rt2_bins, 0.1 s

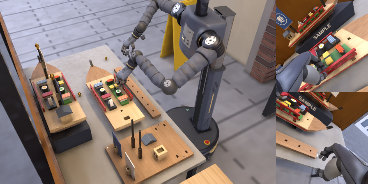R 431 -300 113, 0 0 -100, 100 0 0, 30, tips 15 24 124, 24 69 125, 6 70 125, -10 40 66, -21 39 60. L 558 23 107, 0 1 -100, -98 -21 -1, 3, tips 15 -36 124, 23 -55 125, 7 -54 125, -10 -43 56, -22 -42 51. Base. Camera 803 1298 1205, -20 -72 -67, -96 28 -1

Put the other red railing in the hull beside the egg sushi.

0 128 128 128 128 128 128 173 128 128 128 128 128 128 128 128 128 128 128 128 128 128 128 128 128 126 128 128 128 255 128 128 128 128 128 128 128 128 128 128 128 128 128 128 128 128 128 128
